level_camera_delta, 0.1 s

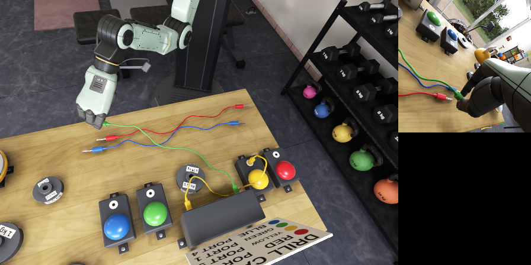R -234 595 375, -28 96 -6, -15 -10 -98, 1, tips 19 42 149, 22 70 150, 8 53 78, -13 50 70. Base. Camera 679, 10 85 51, 99 -12 0

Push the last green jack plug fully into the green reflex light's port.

R515493483492507486499t501506498i501494498m500500501r500500501 B500500500
